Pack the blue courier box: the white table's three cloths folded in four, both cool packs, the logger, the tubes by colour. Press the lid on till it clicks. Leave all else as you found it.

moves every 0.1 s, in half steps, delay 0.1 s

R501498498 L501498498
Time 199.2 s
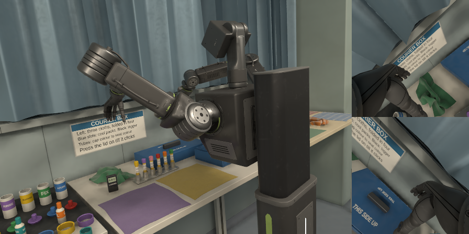C511 R499560594500600500435500576081t513490603i518589604m503590605r489590602l476588586e590507576 L431549525500600500565500424080t513510603i518411604m503410605r489410602l476412586e447493432

B498503500
B491511500
B482523500
B474534500
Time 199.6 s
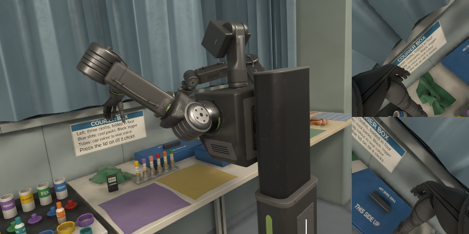C511 R498561590500600499435501576081t513490603i518589604m503590605r489590602l476588586e589507570 L431549521500600499565499424080t513510603i518411604m503410605r489410602l476412586e446493426

R498492486 B467542500
B463547500
B462549499
B463548499
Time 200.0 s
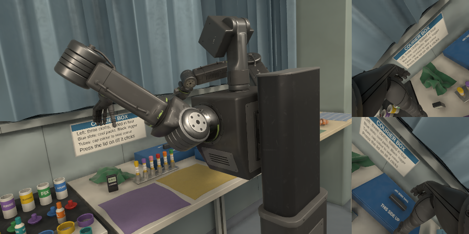C511 R493560564500600500435500576081t513490603i518589604m503590605r489590602l476588586e585507547 L426549495500600500565500424080t513510603i518411604m503410605r489410602l476412586e441493403

B466544500
B471538500
B478529500
L504500505 B486517500
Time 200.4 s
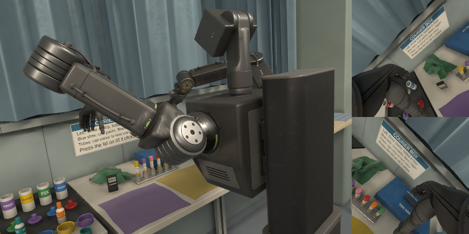C511 R489560543500600500435500576081t513490603i518589604m503590605r489590602l476588586e580507526 L421549475500600500565500424080t513510603i518411604m503410605r489410602l476412586e437494383

hold
hold
hold
hold
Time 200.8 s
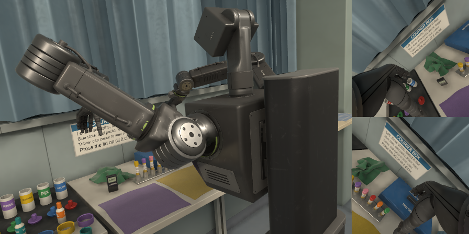C511 R489561544500600499435500576081t513490603i518589604m503590605r489590602l476588586e580507525 L421550475500600499565500424080t513510603i518411604m503410605r489410602l476412586e437493381

hold
hold
hold
hold
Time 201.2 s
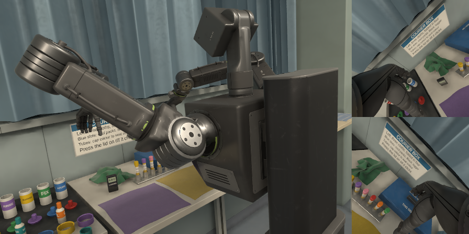C511 R489560542500600500435500576081t513490603i518589604m503590605r489590602l476588586e580507524 L421549474500600500565500424080t513510603i518411604m503410605r489410602l476412586e437493381

hold
R501496498 L501496498
R501486498e498490501 L501488498e499490502
R501474498e498478501 L501476498e499478502
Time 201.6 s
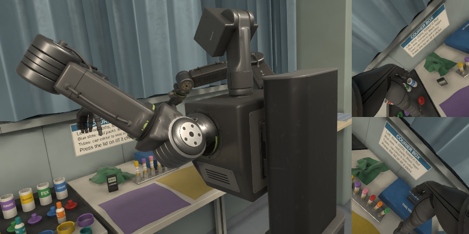C511 R489560542500600500435500576081t513490603i518589604m503590605r489590602l476588586e580507524 L421549474500600500565500424080t513510603i518411604m503410605r489410602l476412586e437493381

R502462499e498464501 L501462498e499462504
R502452499e498452501 L502450499e499452502
R501440498e498444499 L504438499e501444502
R501430498e498440499 L503430497e501442502
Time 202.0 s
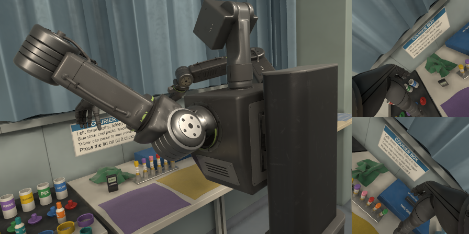C511 R489553542500600500435500576081t513490603i518589604m503590605r489590602l476588586e580500524 L421542474500600500565500424080t513510603i518411604m503410605r489410602l476412586e437487381

R501432498e498440499 L501432498e501440502
R501434498e498440499 L501434498e501440502
R502438499e498442501 L502438499e501440504
R502442499e498442501 L502442499e499442504
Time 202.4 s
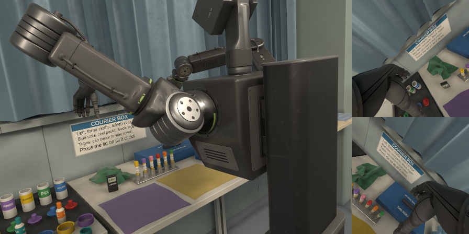C511 R489542542500600500435500576081t513490603i518589604m503590605r489590602l476588586e580491524 L421532474500600500565500424080t513510603i518411604m503410605r489410602l476412586e437477381

R502440499e498442501 L502442499e499442504
R503440497e498442501 L501440498e499442502
R503440497e498442501 L501440498e499442502
R501440498e498442501 L501440498e499442502
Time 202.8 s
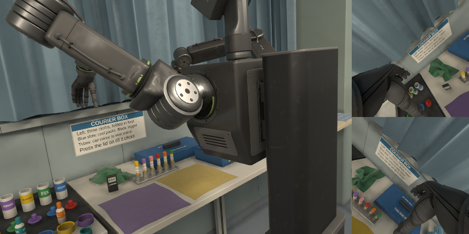C511 R489533542500600500435500576081t513490603i518589604m503590605r489590602l476588586e580482524 L421523474500600500565500424080t513510603i518411604m503410605r489410602l476412586e437468381

R501440498e496442501 L501440498e499442504
R502442499e496444501 L502442499e499442504
R502442499e496444501 L502442499e499442504
R502442499e498444501 L504442499e499442504
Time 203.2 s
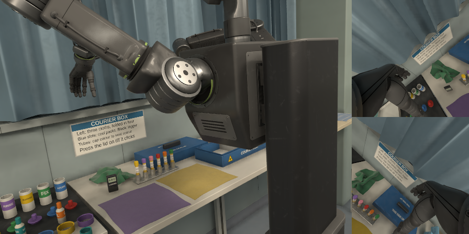C511 R489524542500600500435500576081t513490603i518589604m503590605r489590602l476588586e580473524 L421514474500600500565500424080t513510603i518411604m503410605r489410602l476412586e437459381

R501442498e498442501 L503440497e499442502
R501440498e498442501 L503440497e499442502
R501440498e498442501 L501440498e499442502
R501438498e498442501 L501440498e499442504
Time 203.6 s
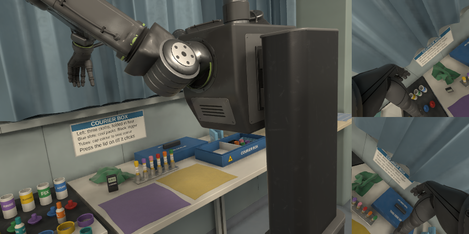C511 R489515542500600500435500576081t513490603i518589604m503590605r489590602l476588586e580463524 L421505474500600500565500424080t513510603i518411604m503410605r489410602l476412586e437450380

R501440498e498442501 L501442498e499442504
R501442498e498442501 L502442499e499442504
R504448499e496444501 L502446499e497444505
R504456499e497450503 L502454499e495448506
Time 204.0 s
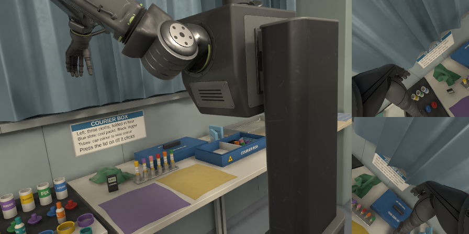C511 R489506542500600500435500576081t513490603i518589604m503590605r489590602l476588586e580454524 L421496474500600500565500424080t513510603i518411604m503410605r489410602l476412586e437441381

R504468499e497462503 L501466498e497460505
R501480498
hold
hold
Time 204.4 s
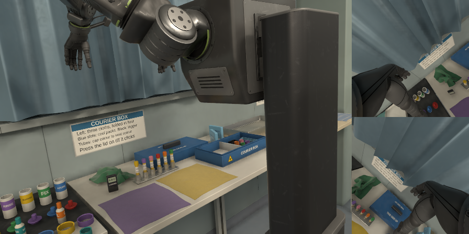C511 R489503542500600500435500576081t513490603i518589604m503590605r489590602l476588586e580450524 L421492474500600500565500424080t513510603i518411604m503410605r489410602l476412586e437436381

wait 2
R504498499
R510500505502502499500
R525508522502504499500
R554520546506510498500e534508500
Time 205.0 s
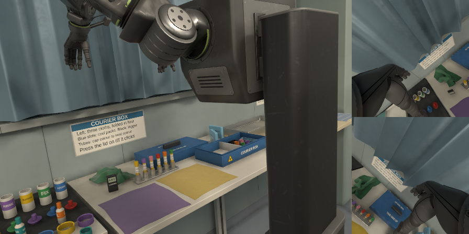C511 R489503543500600500435500576081t513490603i518589604m503590605r489590602l476588586e581450524 L421492474500600500565500424080t513510603i518411604m503410605r489410602l476412586e437436381

R587536574507516496500e558512499
R625554594509522495500e580518496 L504498499
R661576601508526493500e602530492
R691600597504528493500e619542485
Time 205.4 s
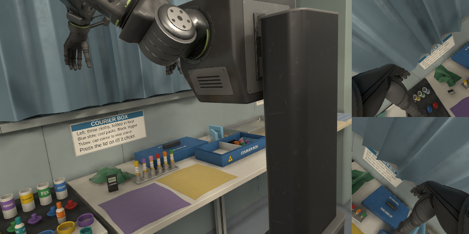C511 R503509554502600504442498582081t513490603i518589604m503590605r489590602l476588586e593452524 L421492474500600500565500424080t513510603i518411604m503410605r489410602l476412586e437436381

R710628578498528492500e631562477
R708638551494526500500e642578465
R676630522495520518500e641598455
R622614490495514537500e636616444
